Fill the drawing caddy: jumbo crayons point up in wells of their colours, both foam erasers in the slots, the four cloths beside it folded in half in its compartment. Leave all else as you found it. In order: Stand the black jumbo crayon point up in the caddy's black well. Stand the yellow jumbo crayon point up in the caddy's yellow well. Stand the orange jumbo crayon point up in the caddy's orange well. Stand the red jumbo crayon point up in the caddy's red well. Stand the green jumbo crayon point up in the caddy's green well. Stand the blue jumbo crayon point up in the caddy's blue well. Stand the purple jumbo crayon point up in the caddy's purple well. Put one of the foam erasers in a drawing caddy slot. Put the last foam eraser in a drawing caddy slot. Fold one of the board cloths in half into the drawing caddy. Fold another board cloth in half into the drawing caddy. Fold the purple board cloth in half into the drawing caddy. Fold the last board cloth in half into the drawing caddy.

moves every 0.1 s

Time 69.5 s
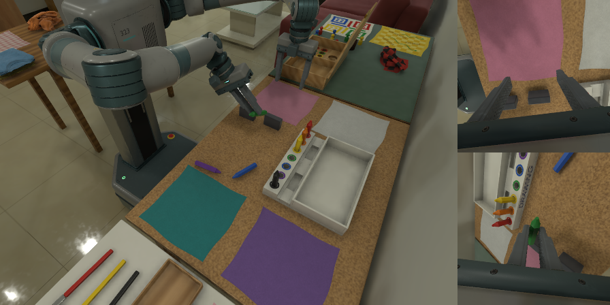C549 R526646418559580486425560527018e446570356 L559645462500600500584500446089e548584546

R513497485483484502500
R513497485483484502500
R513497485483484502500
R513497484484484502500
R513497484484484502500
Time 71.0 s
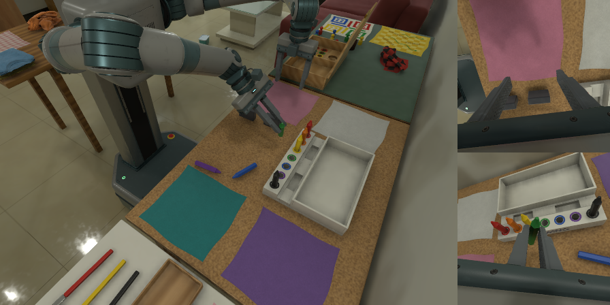C549 R544646399567570475436536432018e447558363 L559645462500600500584500446089e548584546

R513501486484483502500
R513501485484484502500
R513501486483484502500
R513501486483484502500e502503500
R512502486484484502500e501509496
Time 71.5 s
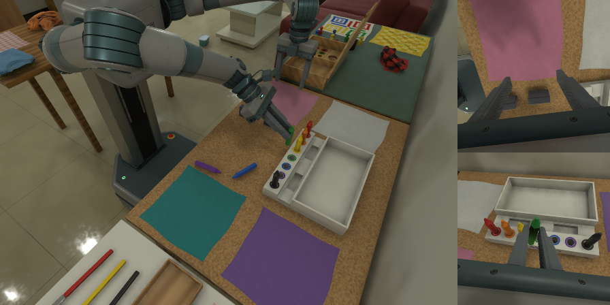C549 R551647394570567475455515412018e448556364 L559645462500600500584500446089e548584546

R512505487485485502500e502514494
R510509488486486501500e502519492
R507515492490490501500e503526490
R503519495e504527491
R500514498
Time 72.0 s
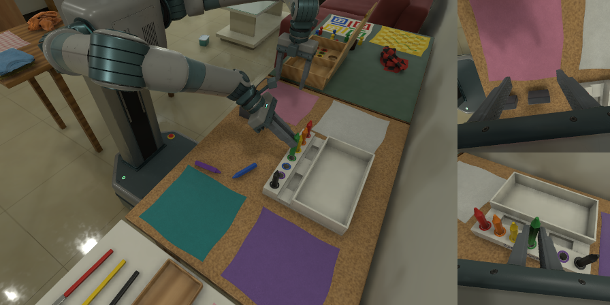C549 R555653390573564476469500405018e448564361 L559645462500600500584500446089e548584546

R499507500
hold
hold
hold
R500501499
R501504498
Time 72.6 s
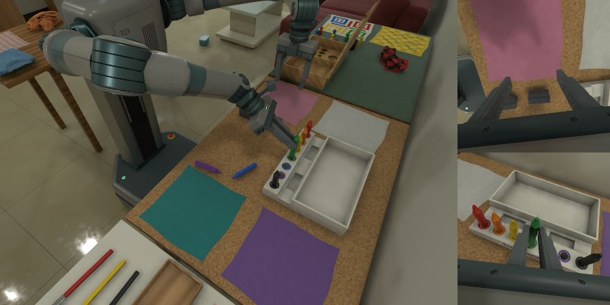C549 R555654390573564476469500405018e449566360 L559645462500600500584500446089e548584546

R501505498
R500506499
R499506500
R498509500
R498512500
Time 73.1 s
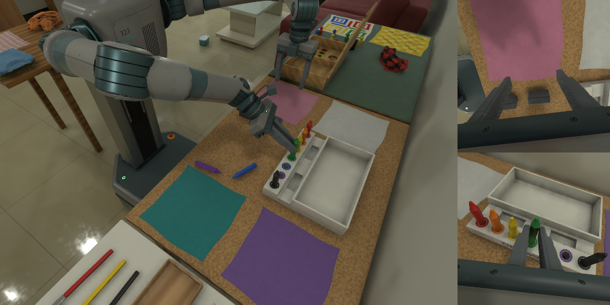C549 R555657389573564476469500405018e449569360 L559645462500600500584500446089e548584546

R499515500
R499515500
R499513500
hold
R499503500
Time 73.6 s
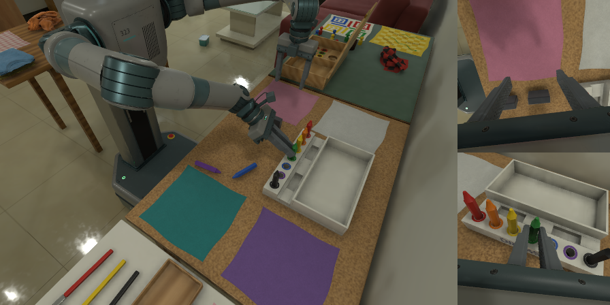C549 R555663389573564476469500405018e451574359 L559645462500600500584500446089e548584546

hold
hold
R498499500500500500514
R498499500500500500509
hold
hold
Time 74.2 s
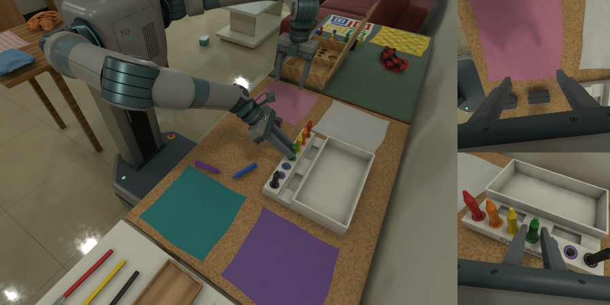C549 R555663389573564476469500405027e451574359 L559645462500600500584500446089e548584546

R495495501
R488487503
R478475507
R468464510
R469466510
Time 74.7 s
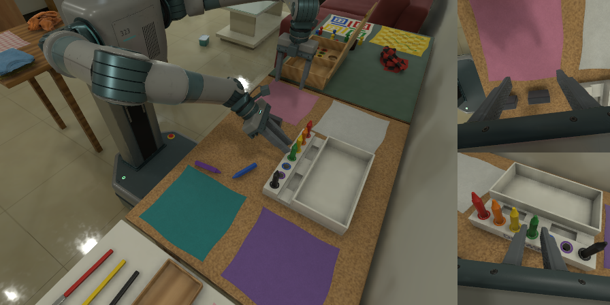C549 R549657391573564476469500405027e447568358 L559645462500600500584500446089e548584546

R479477507
R490490502500500500500
Re500498501
hold
hold
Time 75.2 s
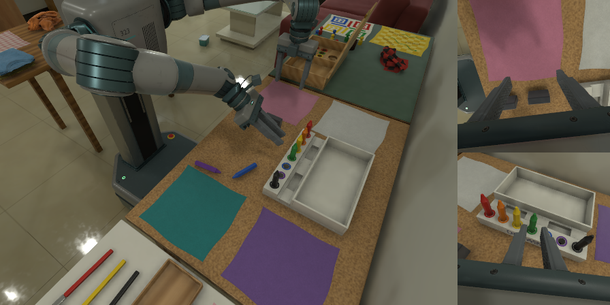C549 R544651393573564476469500405027e444564357 L559645462500600500584500446089e548584546

R496499499503503500500
R494500498507506501500
R491500496511510502500
R489500495515513502503
R488499494517515502500
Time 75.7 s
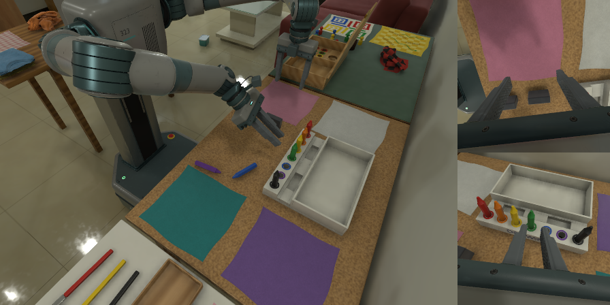C549 R542651392570568477460510409030e442564355 L559645462500600500584500446089e548584546

R487500494518516502500
R487499494518516502500e491502492
R487500494518516503500e490502492
R487499495518516503500
R487499495518516503500
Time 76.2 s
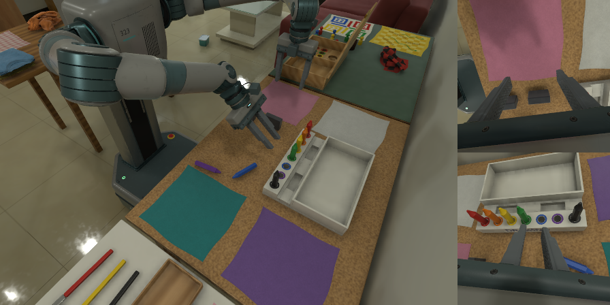C549 R537652389561576480439530426030e438565351 L559645462500600500584500446089e548585546

R487499495517516502500
R487499495518516502503
R487500496518516502500
R488499496518516503500
R488499496518516503500
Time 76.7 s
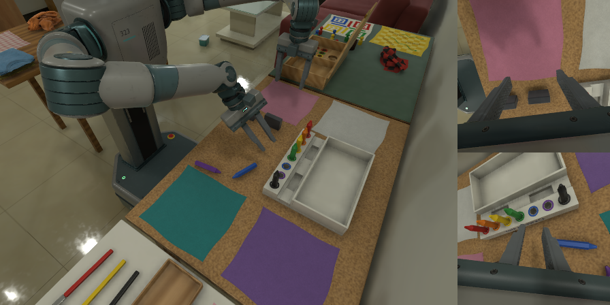C549 R532652387554583487423543453033e432568346 L559645462500600500584500446089e548585546

R488498496518516502500
R488499496518516502500
R488499496517516502500
R488501496517515503500e486507490
R488503496518515503500
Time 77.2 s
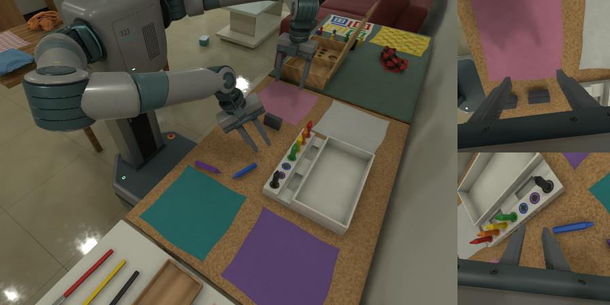C549 R527652385549587497414548484033e426571341 L559645462500600500584500446089e548584546

R488504496518516502500
R488505496518516502500
R488505496518516502500
R489505497518516502500
R489505497518516502500
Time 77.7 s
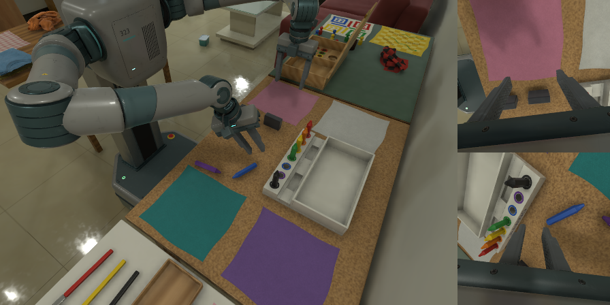C549 R523654384547588509412545518033e419576337 L559645462500600500584500446089e548584546

R489505497518516503500
R489505496518516503500
R489504496518515502500
R489505496517515502500
R489505496517516502500e484514493
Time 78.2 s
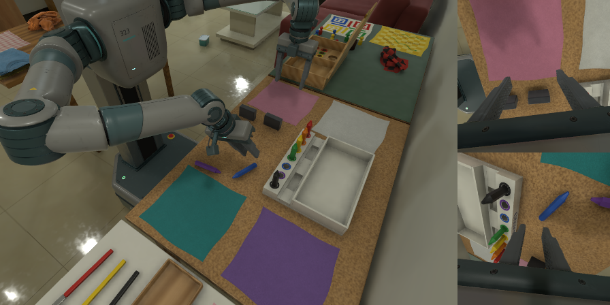C549 R519656382547586521419532548033e411583332 L559645462500600500584500446089e548584546

R489505497518516503500e482511493
R490504497518516503500e481512493
R490504496518516502500
R490505496518516502500
R490511497517515502500
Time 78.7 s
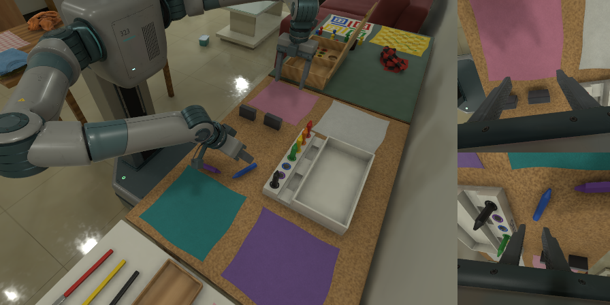C549 R514659380550581532432513573033e402588329 L559645462500600500584500446089e548585546

R492518497516514502500
R496531500511510501500
R500540501
R501540503502502500500
R502533502
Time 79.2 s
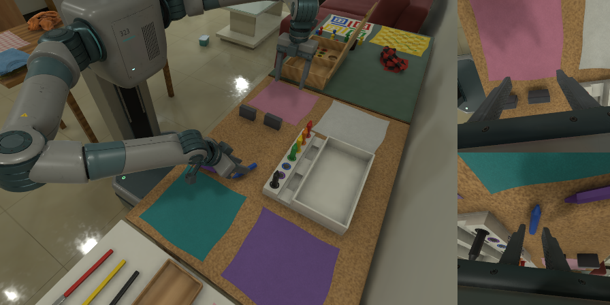C549 R513672380553577537443500582033e400598328 L559645462500600500584500446089e548585546

R501519502
hold
hold
hold
R499499501500500500492
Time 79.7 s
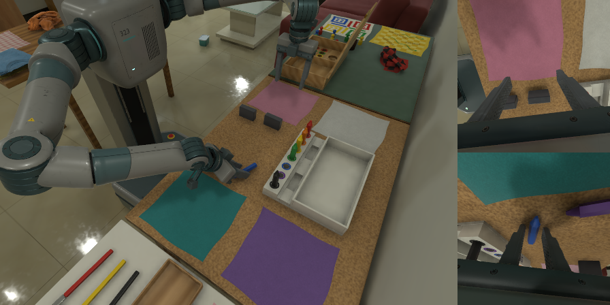C549 R514677380553577537443500582033e401601328 L559645462500600500584500446089e548584546

hold
R499499501500500500492
hold
R499499500500500500492
hold
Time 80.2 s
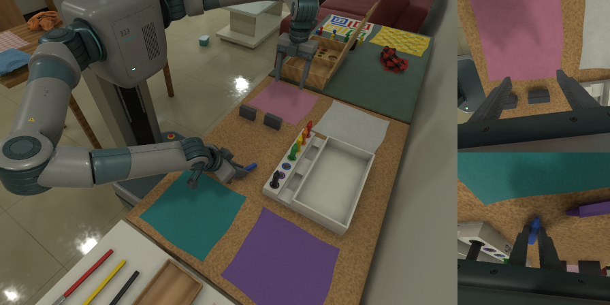C549 R513677380553577537443500582018e401601328 L559645462500600500584500446089e548584546

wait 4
R500499501
hold
hold
R500487501e502491500
R500475501499499500500
R501463501495496499500
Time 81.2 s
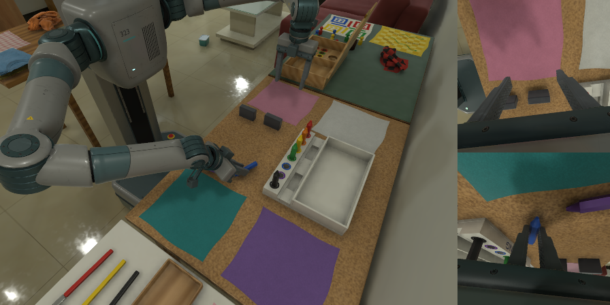C549 R514673380553576537443500582018e401598328 L559645462500600500584500446089e548585546

R502459501491492499500
R504464501487488499500
R506471501484486499500
R507478501483485498500
R508480500482484498500
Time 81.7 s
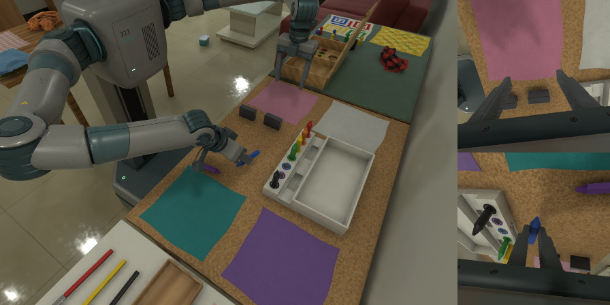C549 R516660380549582531430515570018e404589330 L559645462500600500584500446089e548585546

R507480500482484498500
R507479500482484498500
R507480500482485498500e517478508
R507480500482485498500e518479509
R507481499482485498500e516478509
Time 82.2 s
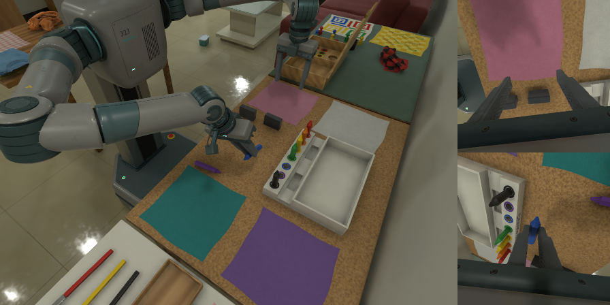C549 R519652380546587519417533545018e411580333 L559645462500600500584500446089e548584546

R508483500483485498500
R509486499483485498500
R510491500483485498500
R511494499482485498500
R512496500482484498500
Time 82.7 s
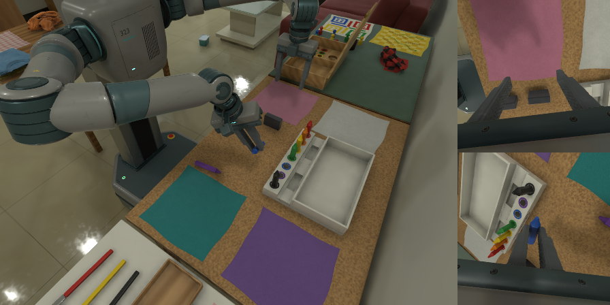C549 R524647379546589507412544516018e418573337 L559645462500600500584500446089e548584546

R512497500482484498500
R512497500482485498500
R512497500482485498500
R512497500482485498500
R512497500483485498500
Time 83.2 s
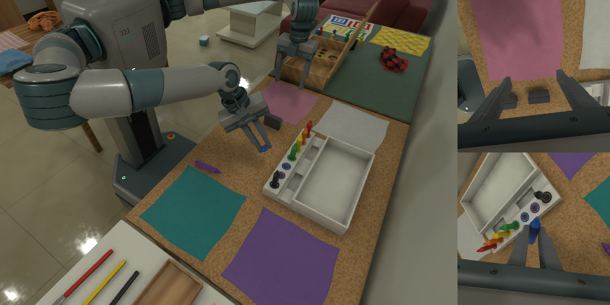C549 R529646379548588495413546483018e425569341 L559645462500600500584500446089e548584546

R513497500483485498500
R513497500483484498500e515492511
R513498500482484498500
R512498500482484497500
R512500501482485498500
